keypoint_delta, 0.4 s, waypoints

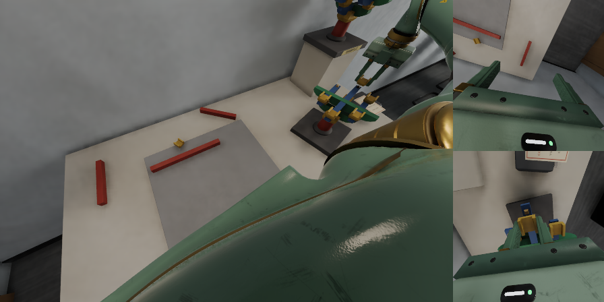R 521 348 527, -1 100 -1, 69 0 -72, 31. L -437 134 129, 0 100 0, -82 0 -57, 110. Base. Head -34 59. Camera 574, 0 85 52, 100 0 0

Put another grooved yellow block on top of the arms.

R501501502523500478480500523 L500500500 B500500500
